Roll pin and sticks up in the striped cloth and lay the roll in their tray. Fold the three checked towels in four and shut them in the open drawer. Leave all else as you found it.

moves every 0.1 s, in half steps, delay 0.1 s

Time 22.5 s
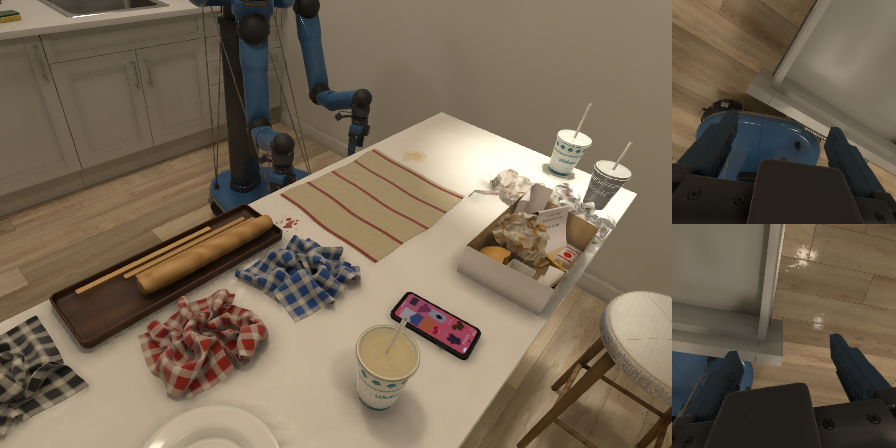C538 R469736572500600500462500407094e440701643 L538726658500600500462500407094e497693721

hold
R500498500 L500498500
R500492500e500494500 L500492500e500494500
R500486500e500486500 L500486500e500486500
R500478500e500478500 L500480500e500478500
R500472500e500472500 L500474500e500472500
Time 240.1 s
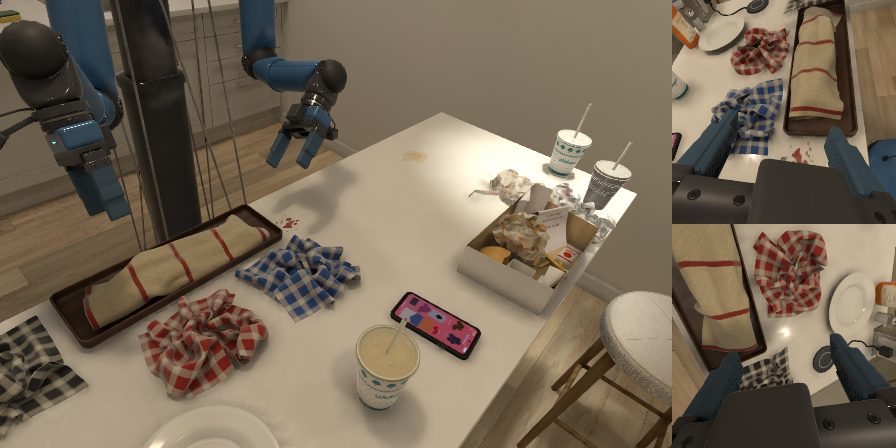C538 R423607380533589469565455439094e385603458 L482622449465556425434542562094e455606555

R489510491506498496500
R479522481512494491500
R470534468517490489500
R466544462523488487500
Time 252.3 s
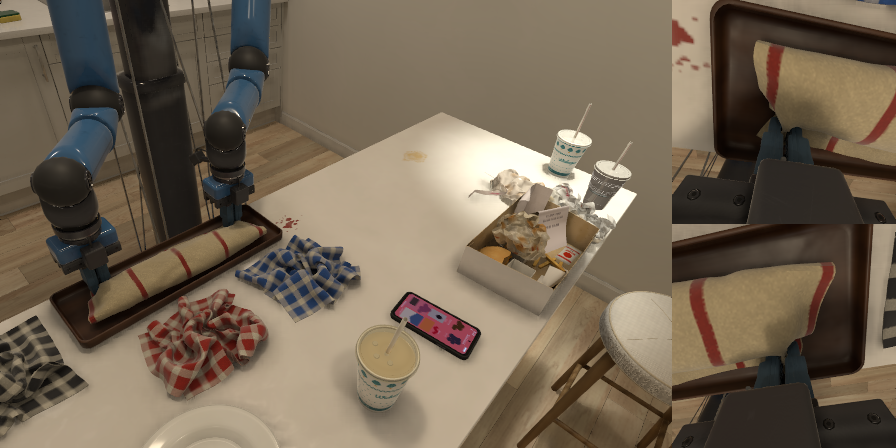C538 R403658388500600500432500427009e383605465 L454658439500600499431499427008e453597519

hold
hold
hold
hold
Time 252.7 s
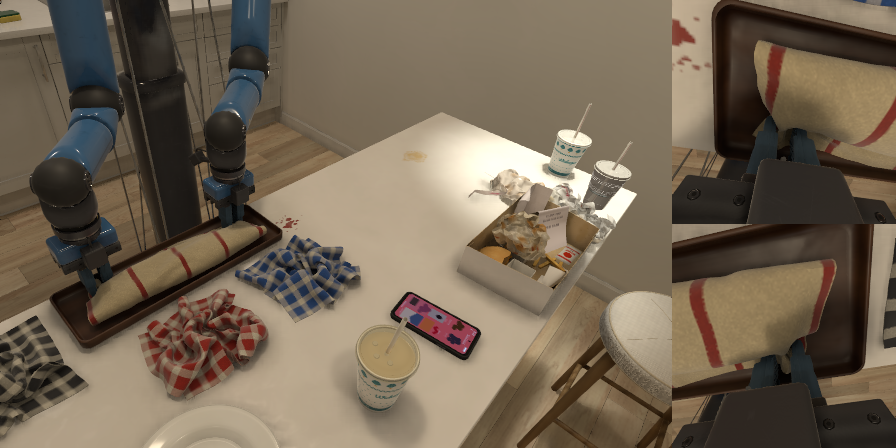C538 R404658388500600500432500427018e383605465 L454658439500600500432500427017e453597519

R500504500500500500493 L500502500500500500494
hold
R500506500
R500506500502500500504 L500502498500500500493
hold
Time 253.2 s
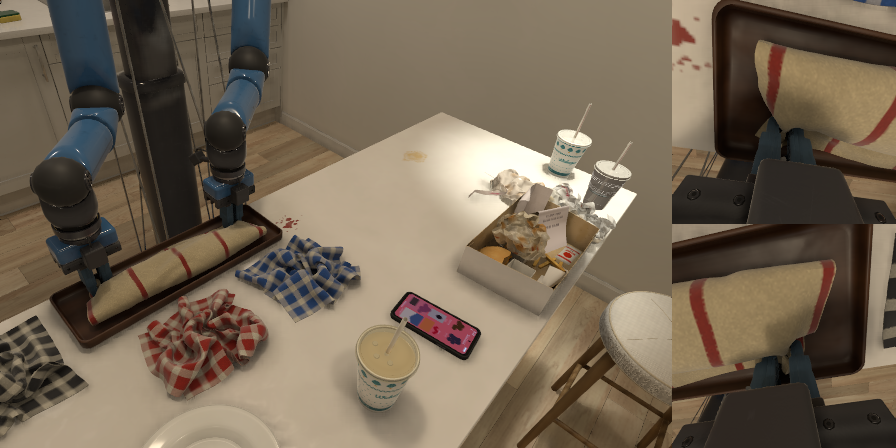C538 R404658388501600499432500427011e383605465 L454658439500600499432500427006e453597519

L500502500502500500509
R500504500
hold
R498506500500500502504
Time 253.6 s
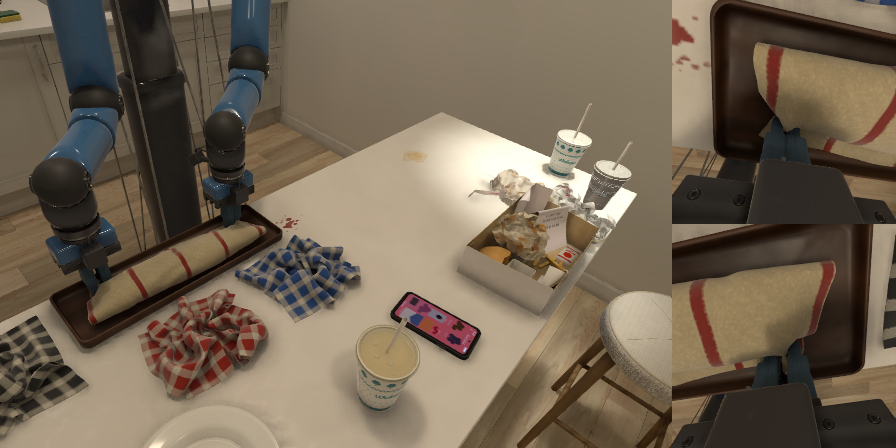C538 R404658388501600500432500427012e383605465 L454658439500600500432500427004e453597519

hold
R500504500502500500496
hold
hold
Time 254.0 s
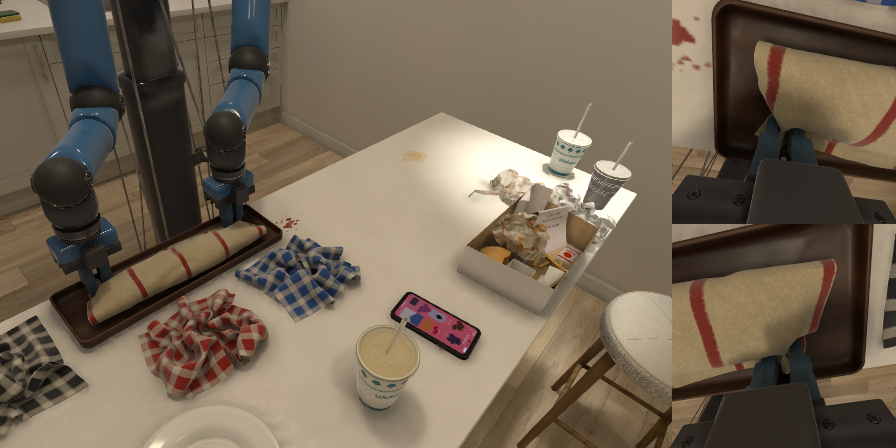C538 R404658388500600500432500427016e383605465 L454658439500600500432500427014e453597519

R500506500 L500504500
hold
L500502500
hold
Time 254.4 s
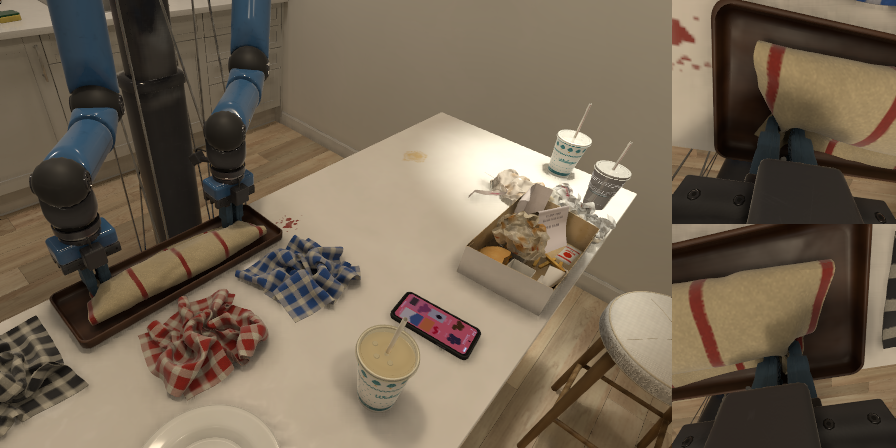C538 R404658388500600500432500427012e383605465 L454658439500600500432500427014e453597519

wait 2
R500506502500500500504
L500504498
hold
L500502500
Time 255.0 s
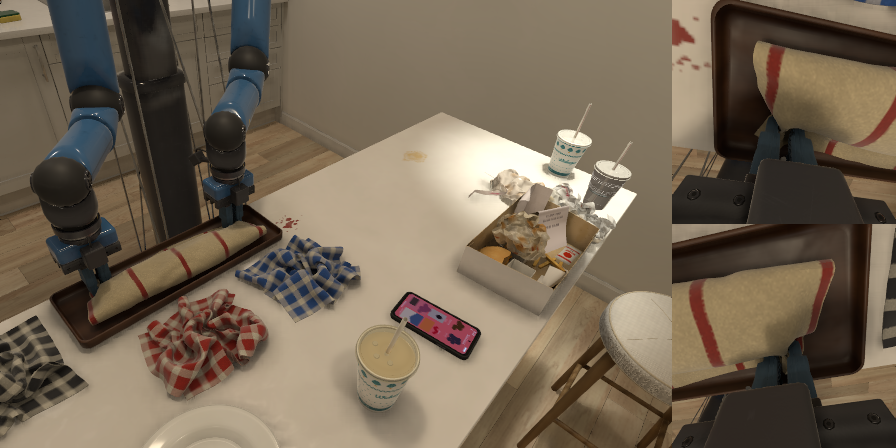C538 R404658388500600499432500427015e383605466 L454658439500600500432500427013e453597519

hold
R498506500502500500496
hold
L500504500
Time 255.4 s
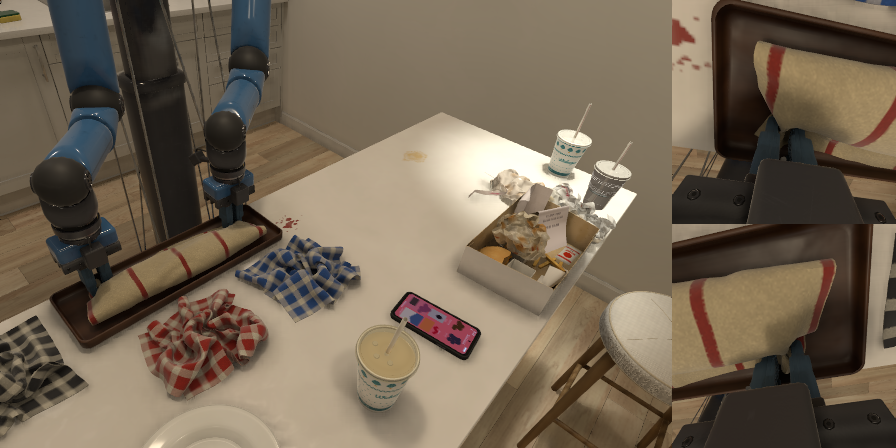C538 R404658388501600499432500427016e383605466 L454658439500600500432500427014e453597519

hold
hold
R500504500
R500506500 L500502500
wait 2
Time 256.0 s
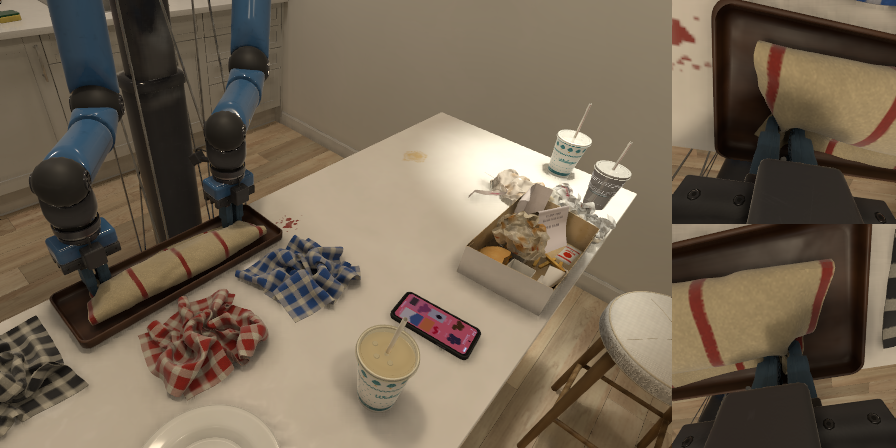C538 R403658388501600499432500427012e383605465 L454658439500600500432500427014e453597519

R500504500502500502504 L500504498
hold
R500506500 L500502500
hold
R500506500500500500504
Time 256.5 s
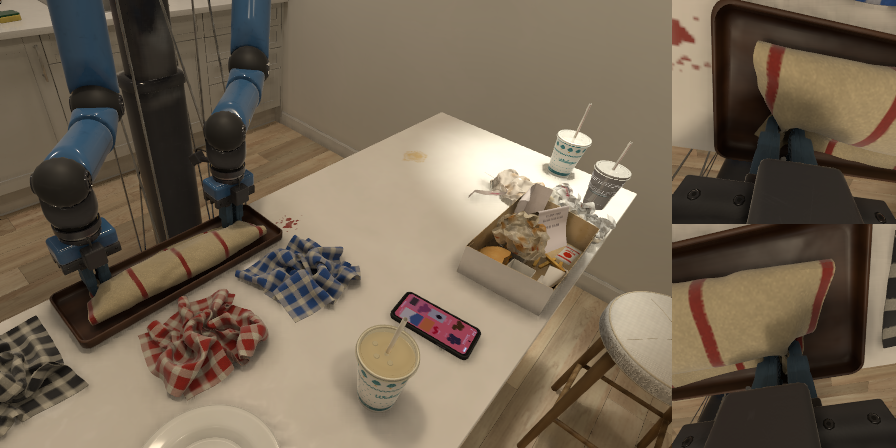C538 R403658388500600500432500427016e383605465 L454658439500600500432500427014e453597519

R500506500500500500496
hold
R500506500502500500500
hold
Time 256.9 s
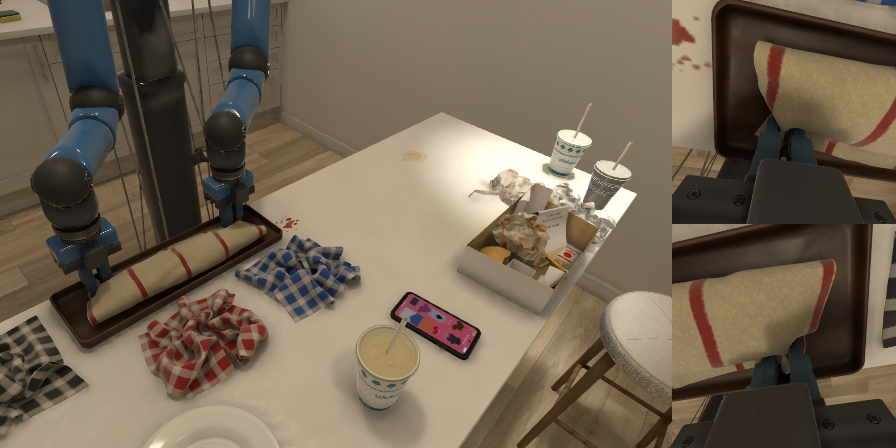C538 R403658388500600499432499427012e383605465 L454658439500600500432500427014e453597519

hold
hold
hold
R500506500502500500504
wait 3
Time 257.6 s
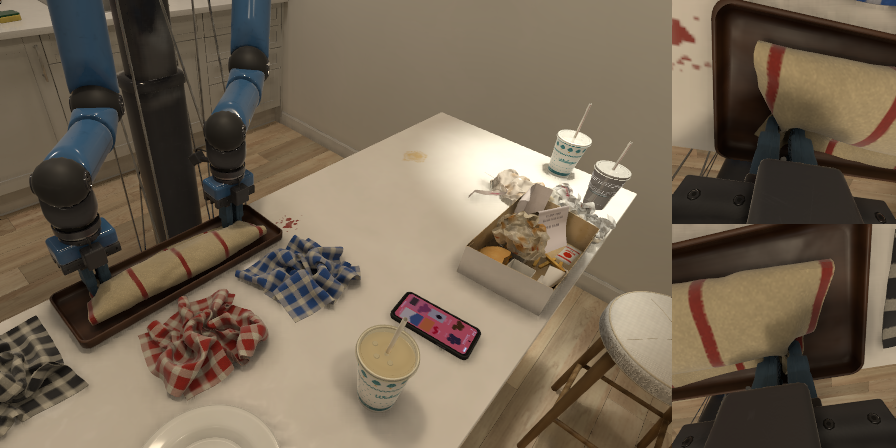C538 R404658388500600500432500427016e383605465 L454658439500600500432500427014e453597519

hold
R500506500500500500492 L500504498500500500495
hold
L500502500500500500495
hold
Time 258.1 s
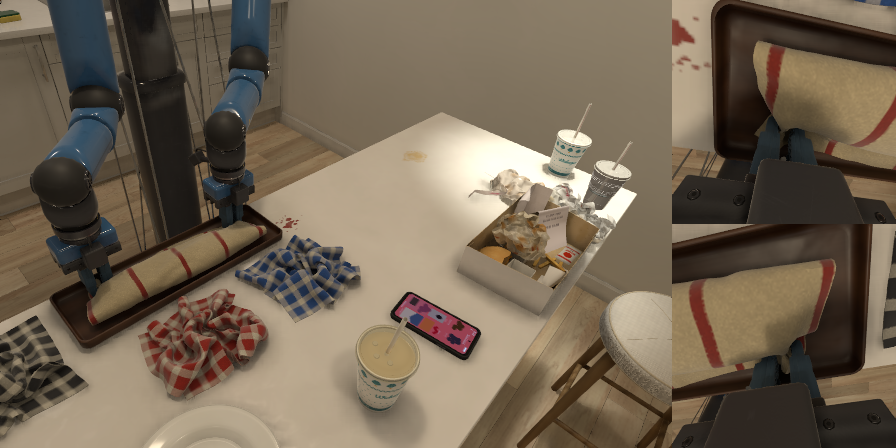C538 R404658388500600499432500427016e383605465 L454658439500600499432500427007e453597519

hold
hold
R500504502502500500497 L502504500502500500497
hold
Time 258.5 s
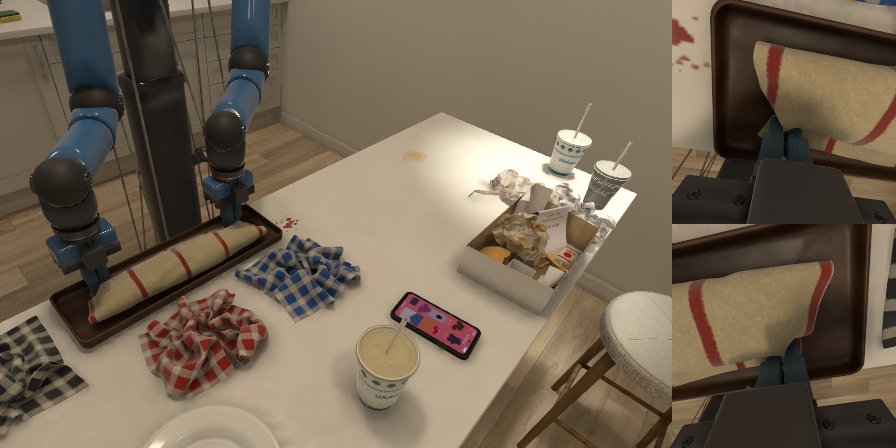C538 R404658388500600499432500427007e383605465 L454658439500600499432499427007e453597519

R498506498500500502504 L502504502502500500504
hold
R498506498502500500495 L502504502500500498495
hold
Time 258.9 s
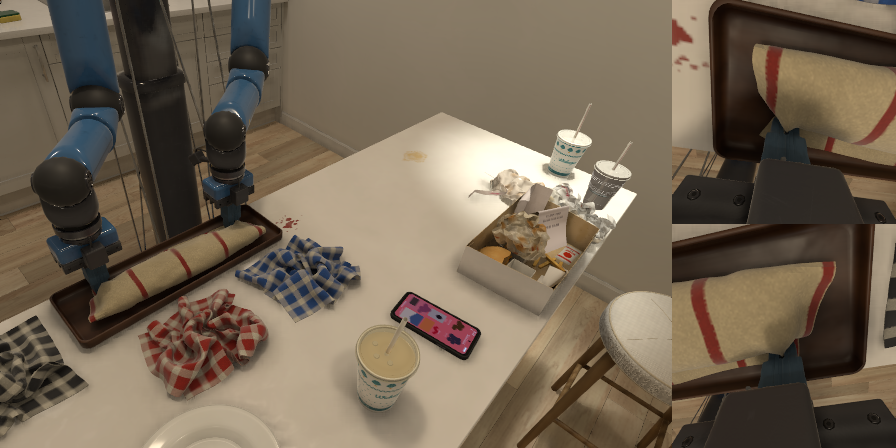C538 R404658388500600500432500427003e383605465 L454658439500600499432499427003e453597519

L502504500502500500500
R498504498
L502502500
R498506498
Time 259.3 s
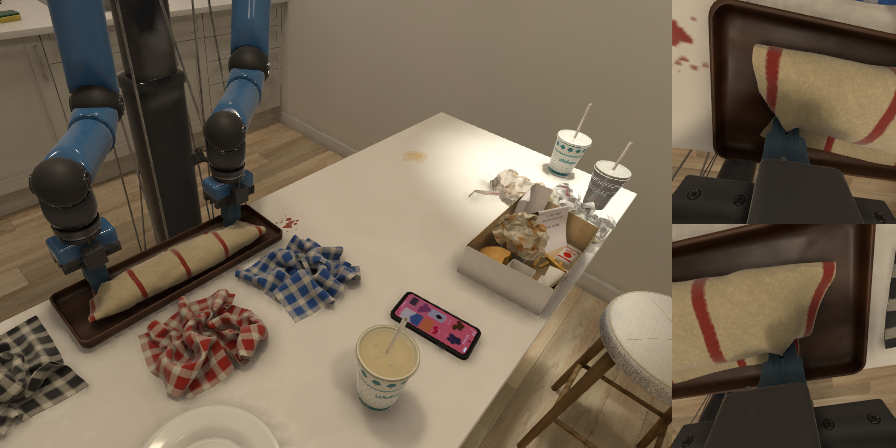C538 R404658388501600500432501427003e383605465 L454658439500600499431499427003e453597519

L502504502
R498504498
hold
hold
L502506502
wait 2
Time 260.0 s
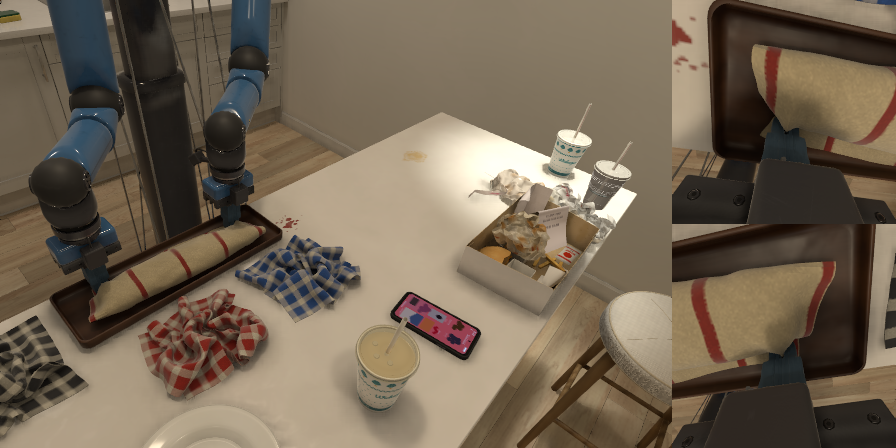C538 R404658388501600500432501427003e383605465 L454658439500600499431499427003e453597519

hold
hold
hold
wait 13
R498498498 L504498502
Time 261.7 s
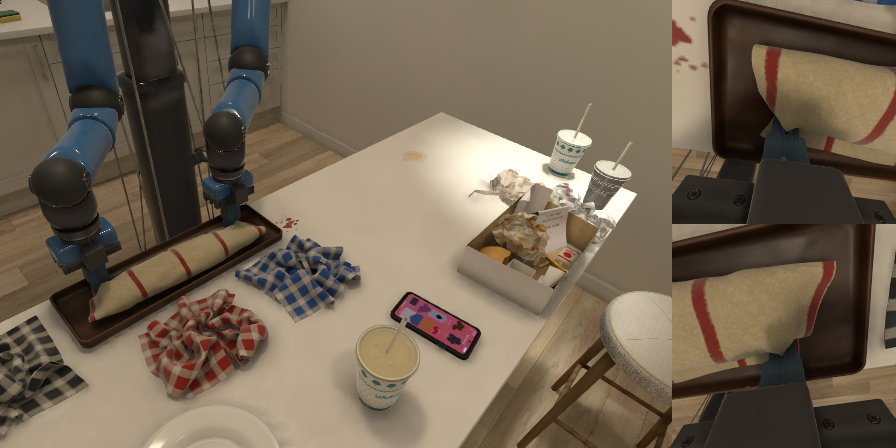C538 R404658388501600500432501427003e383605465 L454658439500600499431499427003e453597519

R498490496 L504490502
R500480494 L504480500
R502470492 L506472498
R502466492 L508468498
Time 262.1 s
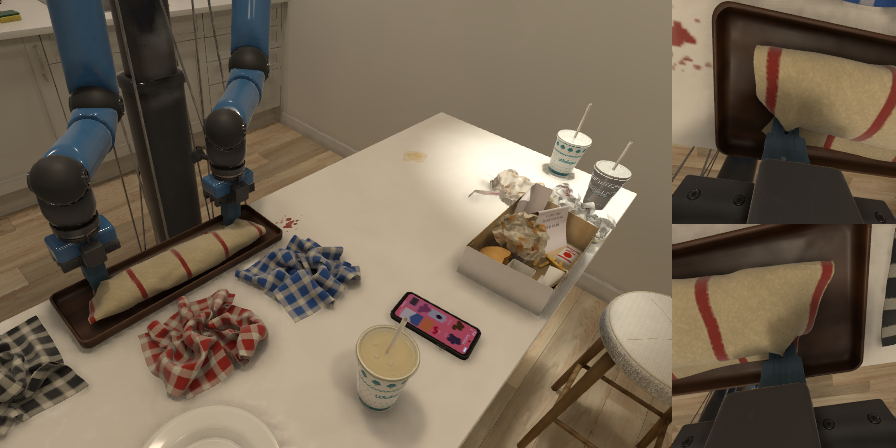C538 R404655388501600501432501427003e383604464 L454655438499600500431499427003e453597518

R503464490496502500500 L510466497500500496500
R507464488494502496500 L512464495496500494500
R511462483492500492500 L514464491494498492500
R515460479490500493500 L517464489493498490500
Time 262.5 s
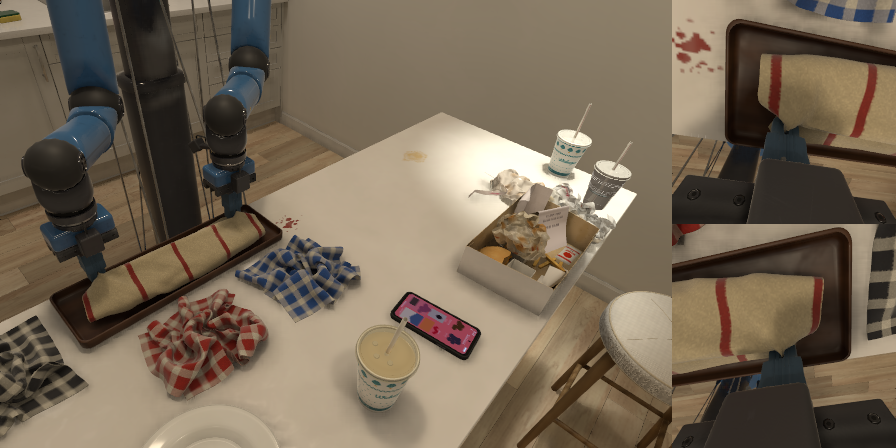C538 R405649387502600499432501427003e384604463 L456648437501600498431499427003e453597518

R519460477490500493500 L519462487493500488500
R521460475489502491500 L519462487491500488500
R521462473489502491500 L521464485491500488500
R521466475489500491500 L521468485491500488500
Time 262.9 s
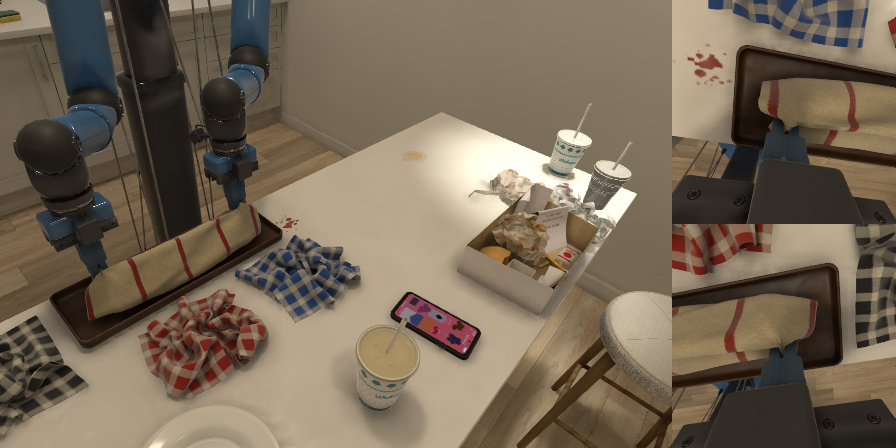C538 R410640382510599492432501427003e384604460 L460640433509599491431499427003e453596517

R521470477489500491500 L521470485491498488500
R521472475489502491500 L523472485491498488500
R519472475489502491500 L523474485491500488500
R519472477489502491500 L523474483491500490500
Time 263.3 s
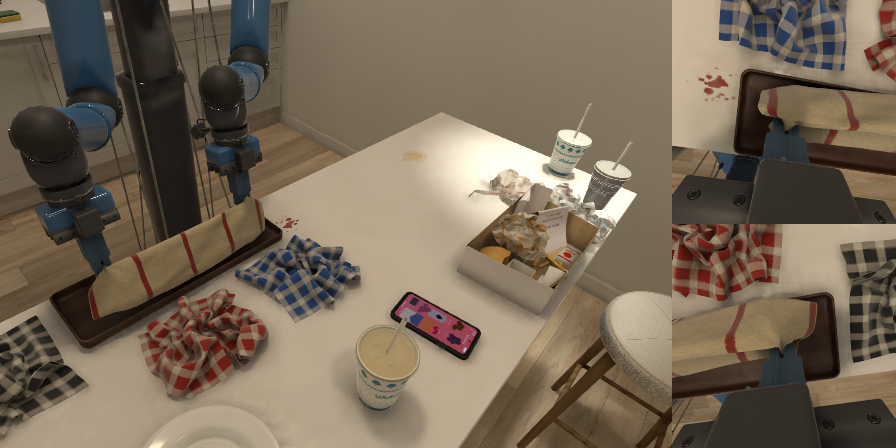C538 R415634377517598486432501427003e385603458 L464634430516597484431499427003e453596517

R519474477487502491500 L525474481491498490500
R519476475487502491500 L525476481491498488500
R519478475489500491500 L525480483491498488500
R519478475489500491500 L527480481491500488500
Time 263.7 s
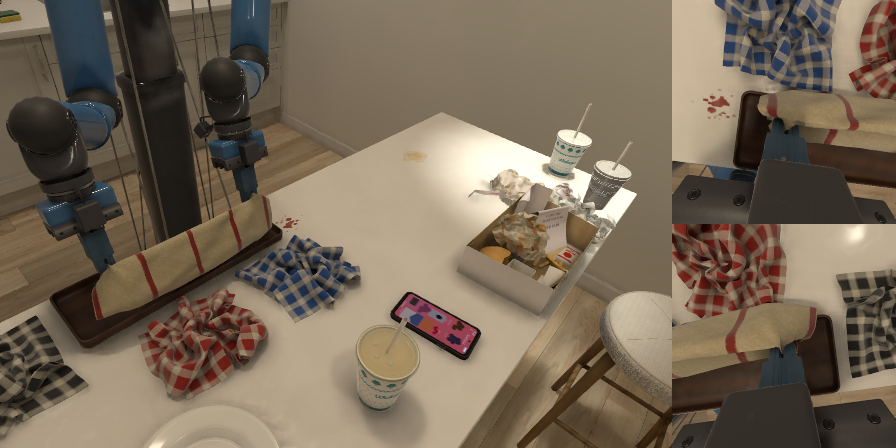C538 R420630373524595479432501427003e386603456 L468629425522595478431499427003e454595515

R519482477489502491500 L527482481491500488500
R515486479492502492500 L523486485493498490500
R511490485494502494500 L517490489496498492500
R503492490 L512492495
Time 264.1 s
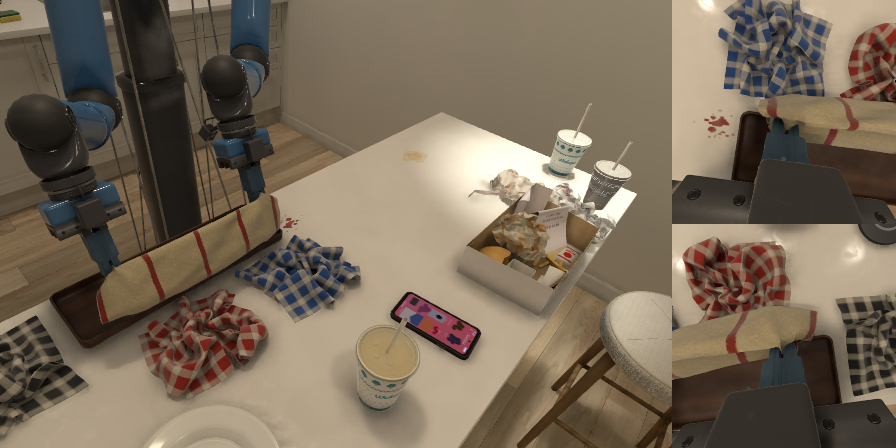C538 R424627369529592474432501426003e386602455 L473627421528592473431500427003e454594514

hold
L504496502
R498496498
hold
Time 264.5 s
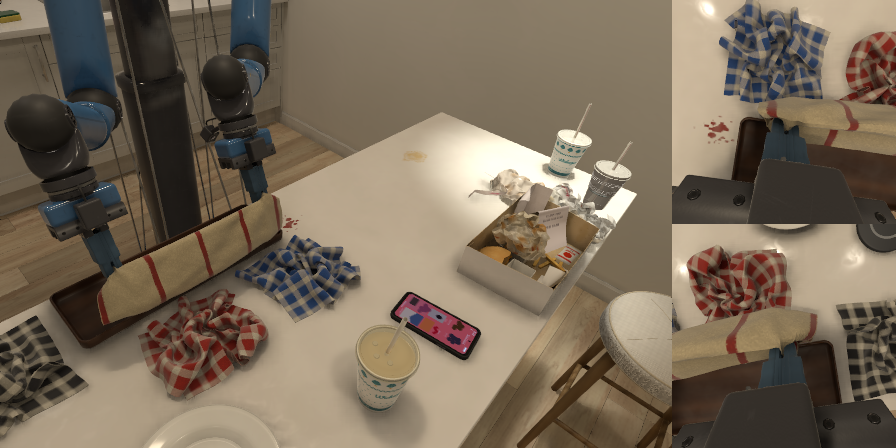C538 R425626368530592473432501427003e386602455 L473626420529592472431500427003e454594513

hold
hold
hold
hold
hold
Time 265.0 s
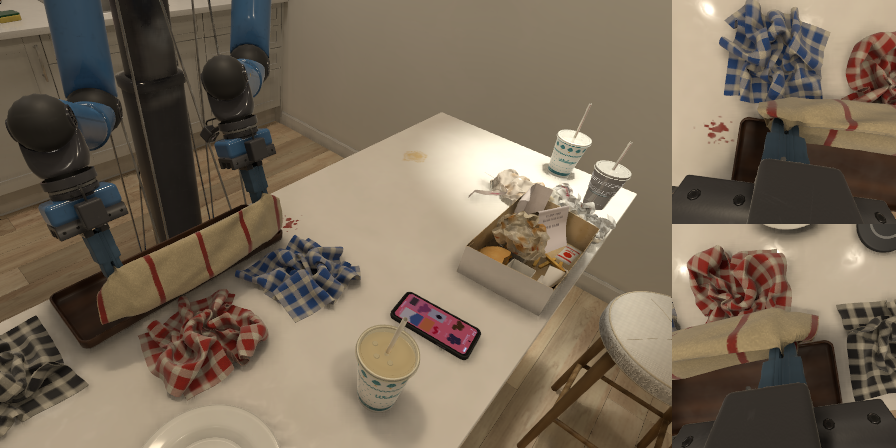C538 R425627368530592473432501427003e386602455 L474626420529592472431500427003e454594513

L502498504
R494496498498502502500 L500498506500498500500
R492498502500502504500 L498498508502498502500
R488498507504500506500 L495500510506500506500
R486498507506500508500 L493500510506500506500
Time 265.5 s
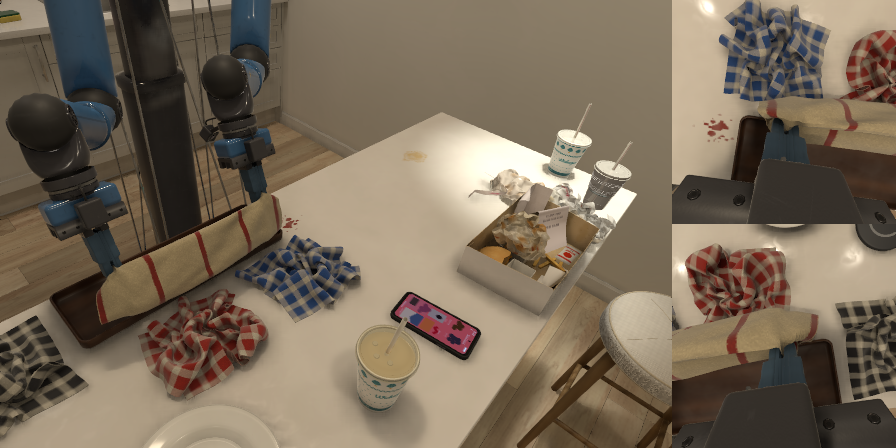C538 R424627369528592474432501427003e386602455 L473627421528592473431500427003e454594513

R486498507506502508500 L493500512506498506500
R486500509504502508500 L491500513508498508500
R486500509504502508500 L491500513508498508500
R486500509506500508500 L493500512508498506500
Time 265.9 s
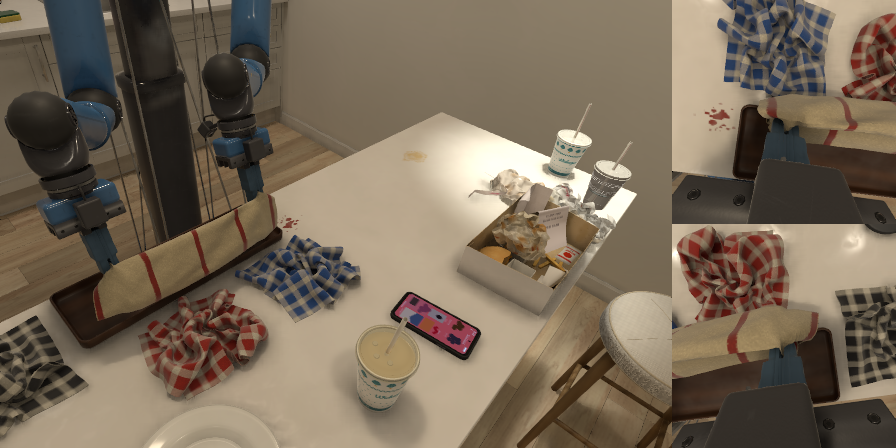C538 R422627371523595479432501427003e387602454 L470627423522595479431500427003e454594512

R487498511507500510500 L491500513506500506500
R487498511507502510500 L491500513506500508500
R486498509506502508500 L491500513508500508500
R486500509506500508500 L491498513508498508500
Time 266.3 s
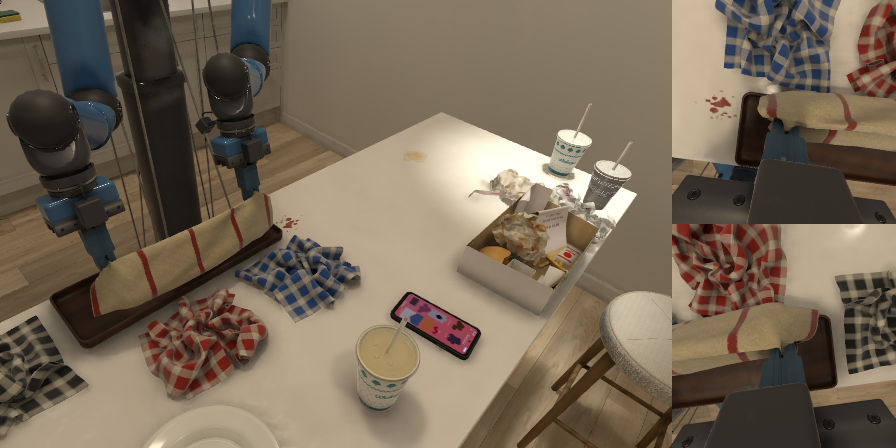C538 R419628374517597485432501427003e387602453 L468628426517597484431500427003e455593512

R486500509506500508500 L491498513506498508500
R486498509504502508500 L491500511506500506500
R488498507504502508500 L493498510506500504500
R490498507 L494498508504500504500
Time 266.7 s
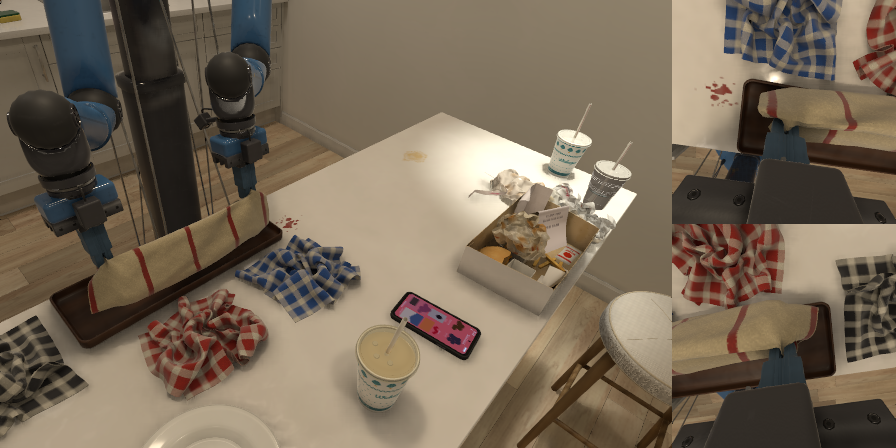C538 R417628376512599490432501427003e388601452 L465629428511599489431500427003e455593511

R494496502500500502500
hold
hold
hold
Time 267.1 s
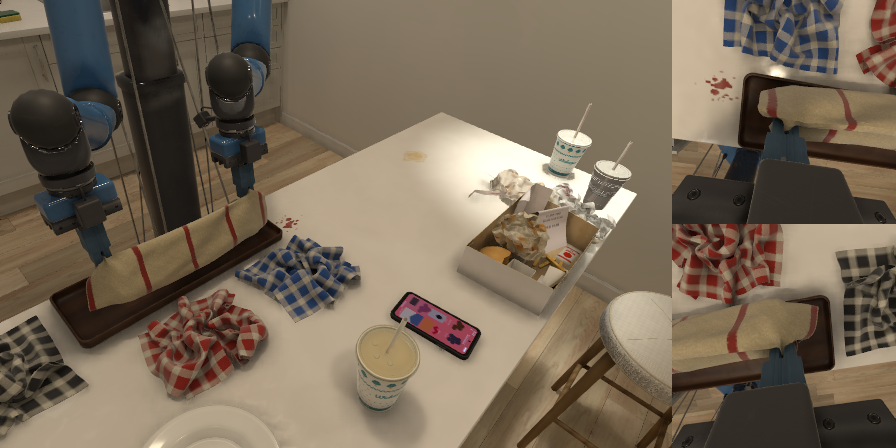C538 R416628377511599491432501427003e388601452 L465629428510599490431499427003e455593511

hold
hold
hold
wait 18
R496502498 L500502502502500500500
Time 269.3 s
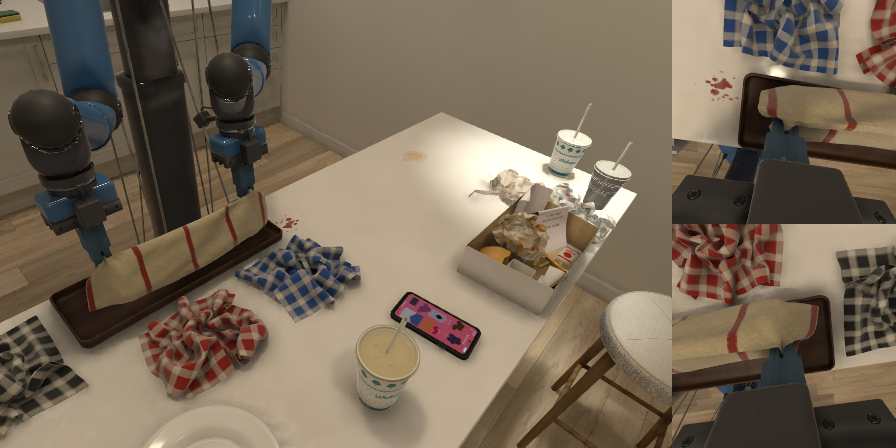C538 R416628377511599491432501427003e388601452 L465629428510599490431499427003e455593511

R496508500500500502500 L498506504
R494512502502500504500 L496512504502498502500
R494516502502502504500 L496516506502498502500
R494518504 L496518506502500502500
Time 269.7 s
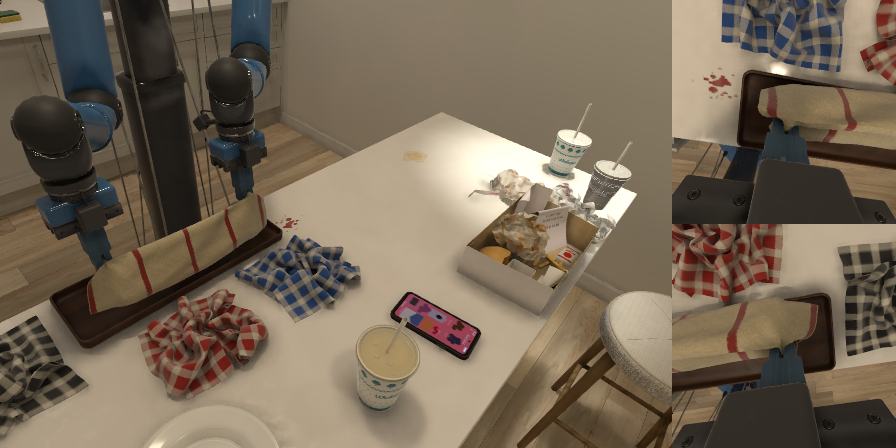C538 R416632377509599493432501427003e388602453 L464632429508599492432500427003e455593511

R494518504500500502500 L494518506502500502500
R492518504502500504500 L494516506502500502500
R492520504502500504500 L494516506502500502500
R492520504502500504500 L494518506504500504500
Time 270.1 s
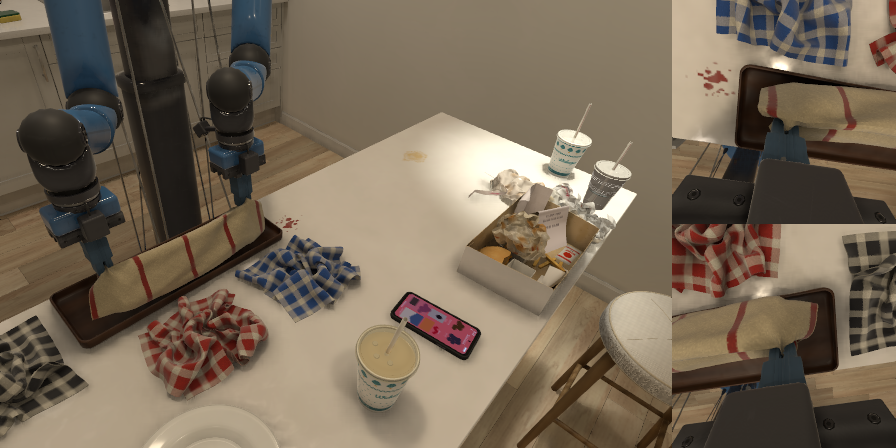C538 R414636378507600495432500427003e387602454 L463636430506600494432500427003e455593512

R492518504 L494518506
R492518504500502502500 L496518506
R492518506502502502500 L494518508502500502500
R492516508502500502500 L492518508
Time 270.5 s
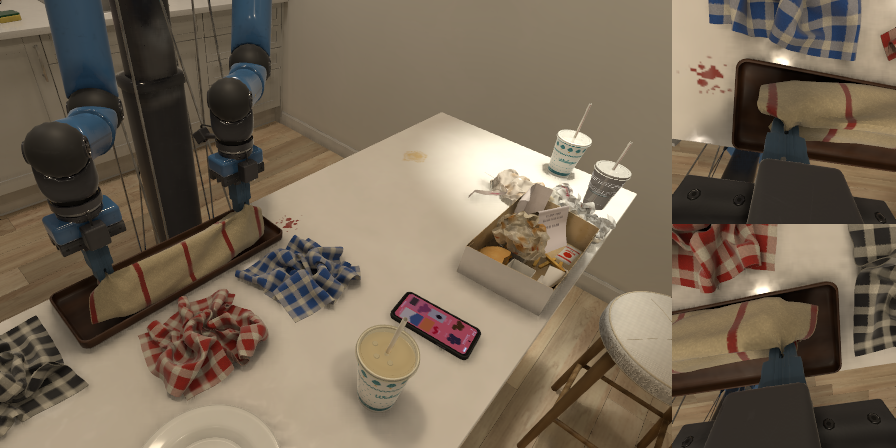C538 R413641380505600497431501427003e387602456 L461641431504600496431500427003e455594513

R490516507500500502500 L494518506
R490518507500500502500 L494520508502500502500
R492520506 L494520508
R492520506500500502500 L494520508
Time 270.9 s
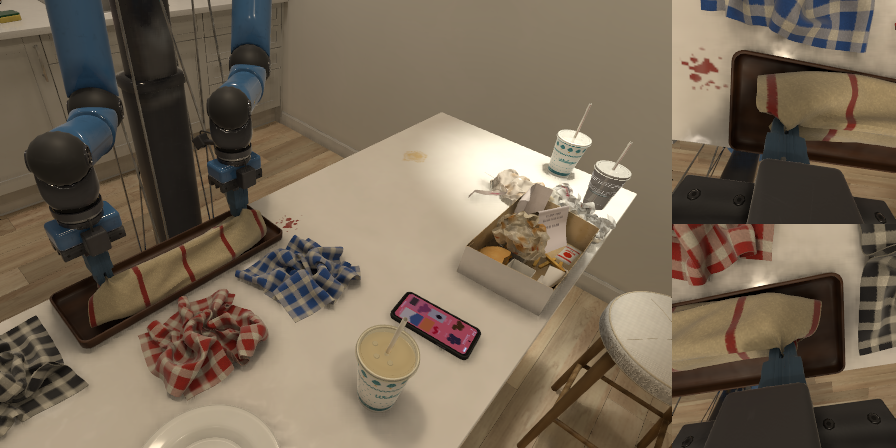C538 R411645381504600497432500427003e386603458 L460645433503600497431500427003e455594514

R492518506502500502500 L492518508502500500500
R492518506502500502500 L492518508502500502500
R492520506 L494520506
R492520506500500502500 L494520506502498502500
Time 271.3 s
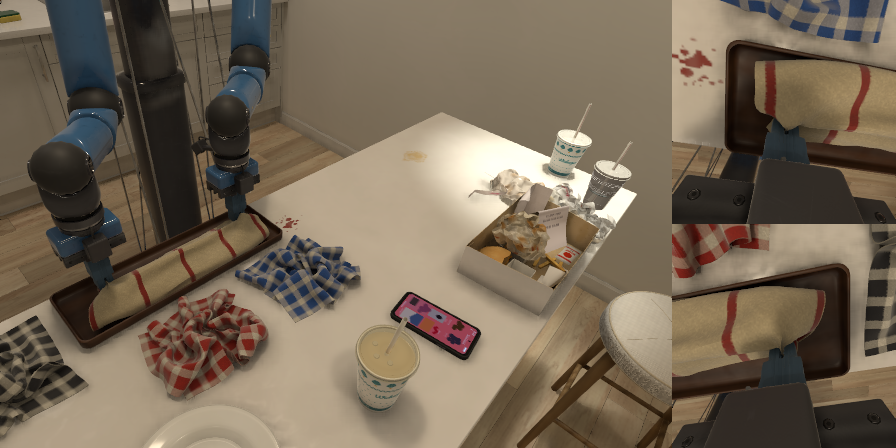C538 R410650383503600498432501427003e385603459 L458649434502600498431500427003e454595515

R492520506502500504500 L494520508
R492520506 L494522508502500502500
R492518504 L494520508
R494516504500500502500 L496516506
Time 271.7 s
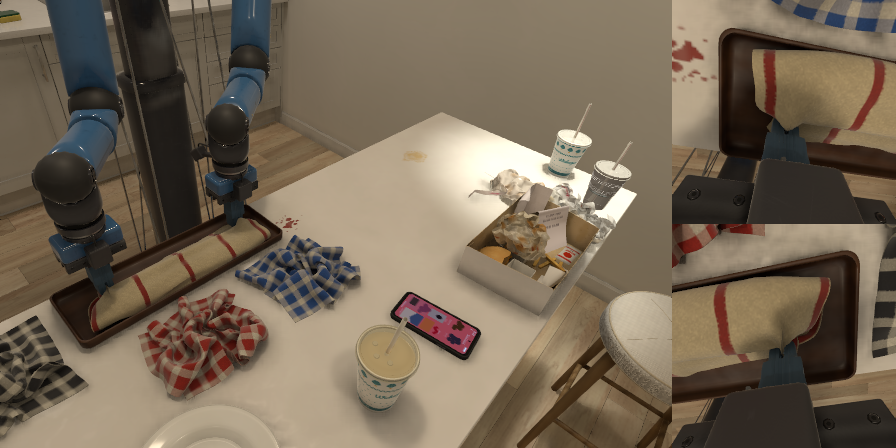C538 R408654384501600500432500427003e385604461 L456654436500600499432500427003e454596516

R496512504 L496512504502500500500
hold
hold
hold
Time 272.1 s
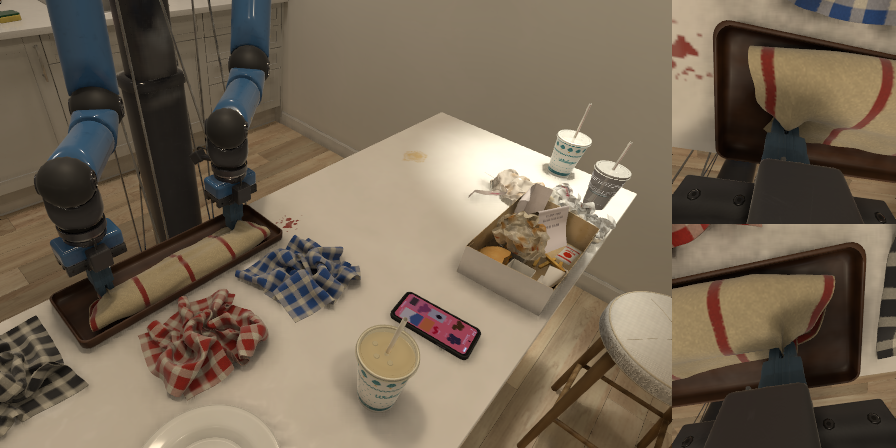C538 R408656385500600500432500427003e385604461 L456655436500600500432500427003e454596516

hold
hold
R498500500500500500537 L500502502500500500537
hold
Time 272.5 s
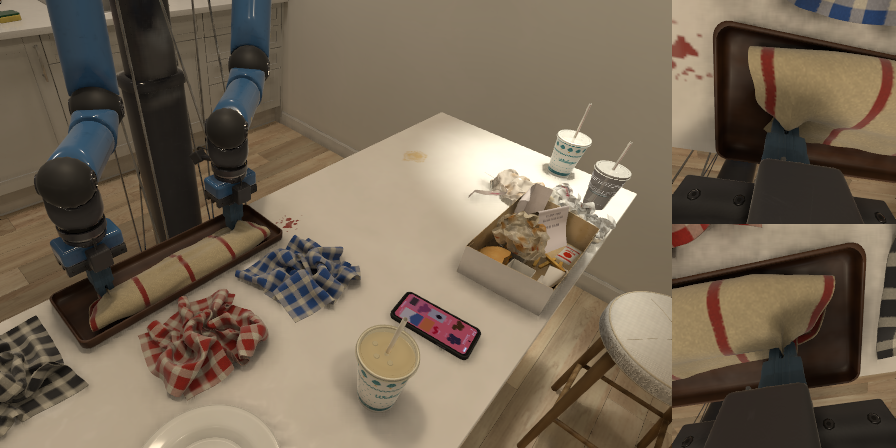C538 R408656385500600500432500427003e385604461 L456655436500600500432500427003e454596516

hold
hold
hold
L500498498
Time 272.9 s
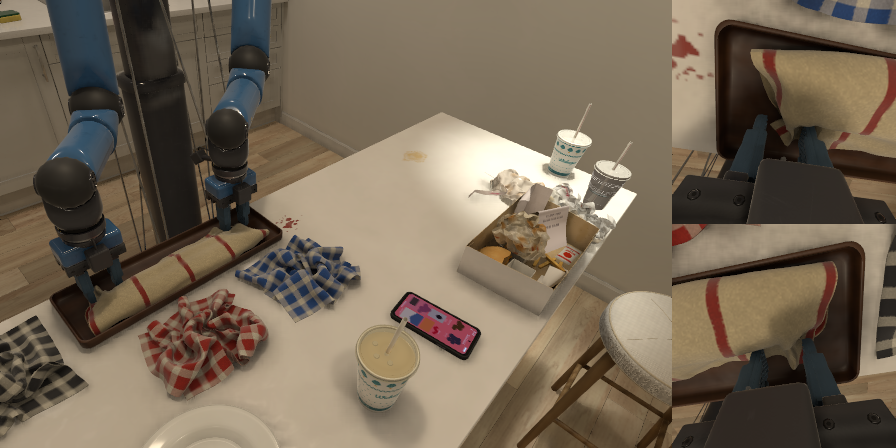C538 R407656385500600500432500427040e385604461 L456656437500600500432500427039e454596517

hold
hold
R496492504 L494494504
R490486509 L491488511
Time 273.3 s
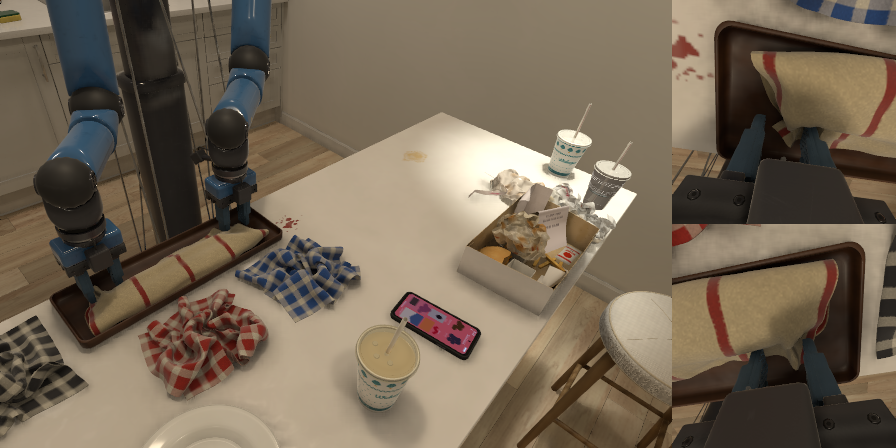C538 R407655385500600500432500427040e385604461 L456655437500600500432500427040e454596517

R487484511 L489484515
R487486511 L489486513
R490492507 L492492508
hold
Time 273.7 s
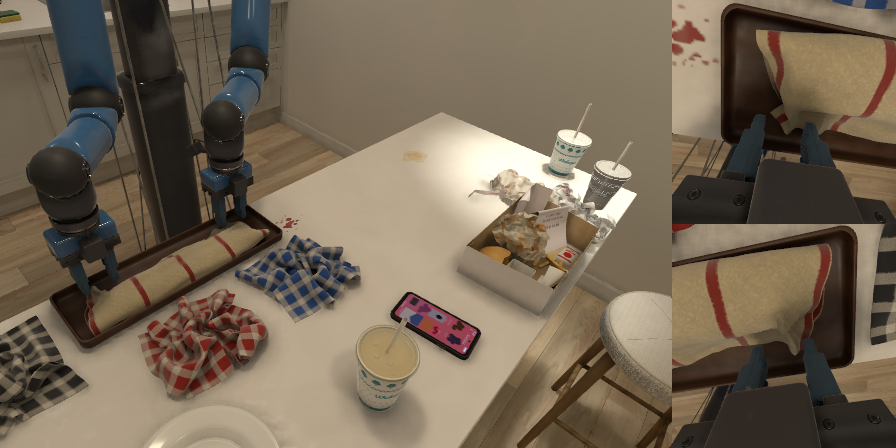C538 R405652387500600500432500427040e384604463 L453652439500600500432500427040e453597519

R500500500
hold
hold
hold
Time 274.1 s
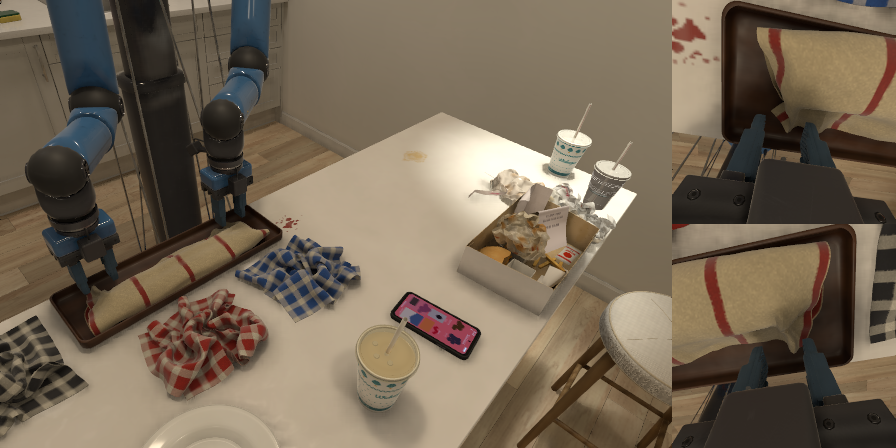C538 R405652387500600500432500427040e384604463 L454652439500600500432500427040e453597519

R502502504 L494502498
R504508504 L490504493
R502514504 L487508491
R502516504 L489514491
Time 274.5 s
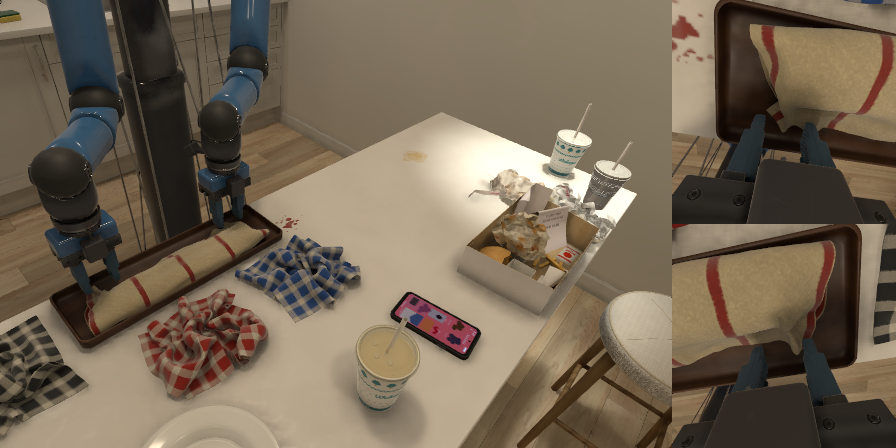C538 R405654388500600500432500427040e384604464 L452653438500600500432500427040e452596518

R502516502 L492516492
R502514502 L496514496
R500510502 L498512500
R500506502 L498510500
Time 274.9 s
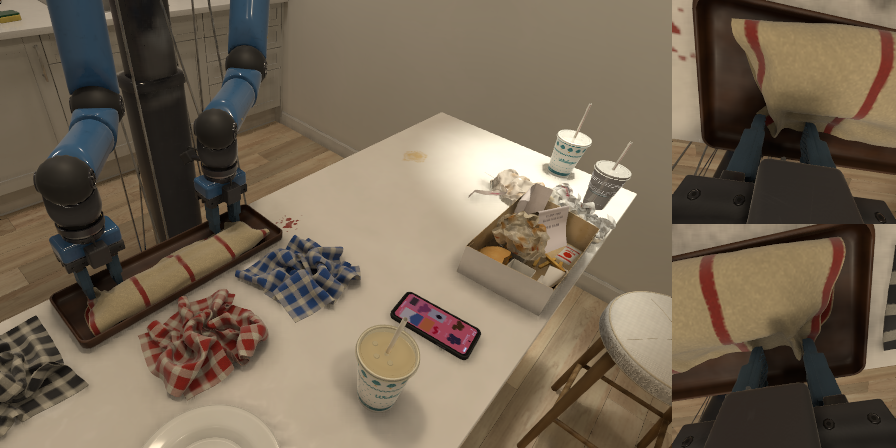C538 R406657388500600500432500427040e384604465 L451657437500600500432500427040e452596517

hold
R500500500
L500500500
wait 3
L500502500
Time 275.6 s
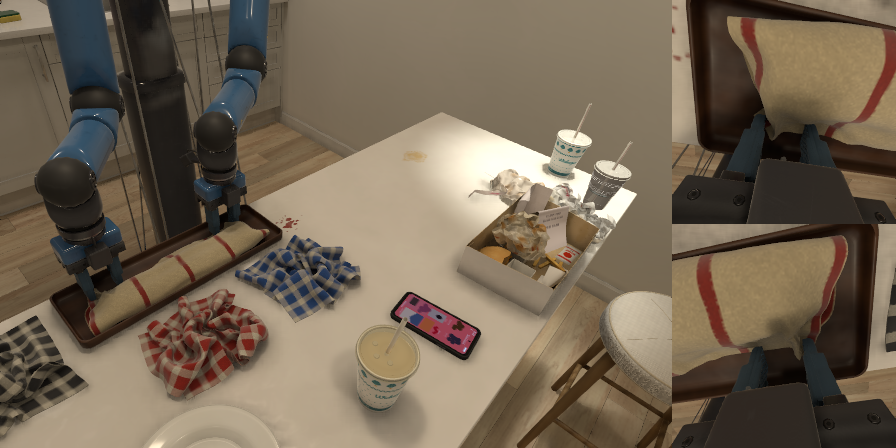C538 R406658388500600500432500427040e384604465 L450658437500600500432500427040e452596517

hold
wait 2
R500500500
R500502500
R500504500 L500502502
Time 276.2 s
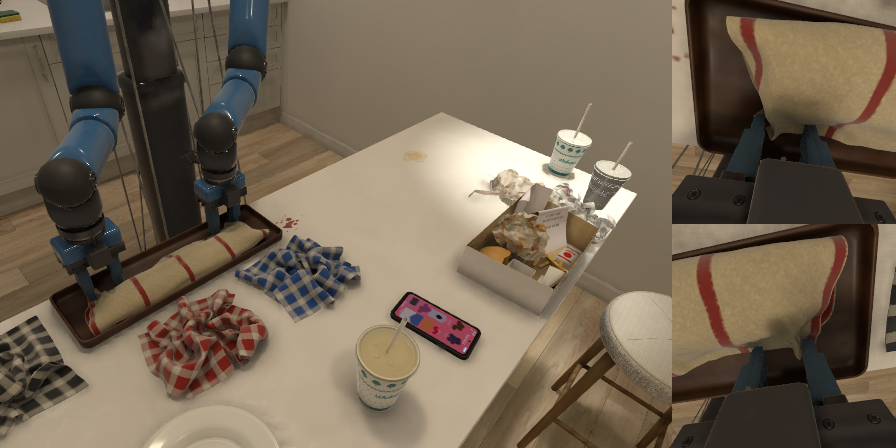C538 R406658388500600500432500427040e384604465 L450658437500600500432500427040e452596517

hold
hold
R500502500
R500504500500502500492 L500502500500500500492
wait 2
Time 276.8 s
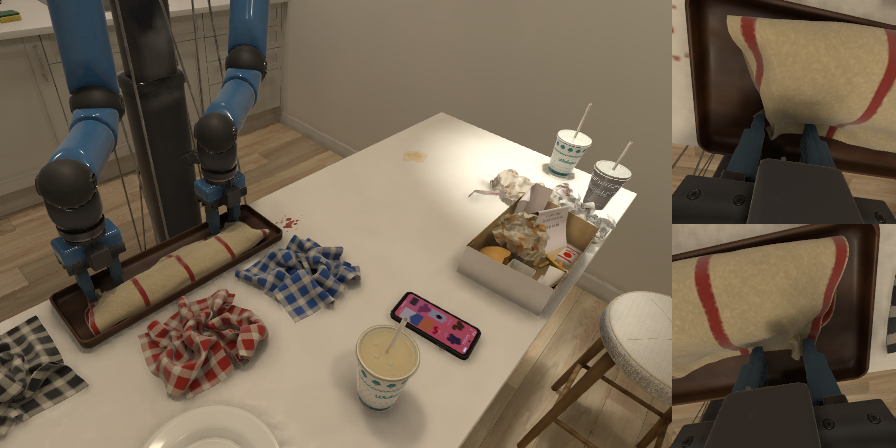C538 R406658388500600500431500427040e384604465 L450658437500600500432500427040e452596517

hold
hold
R500504502
R500506502502498500496 L500502500500500500496
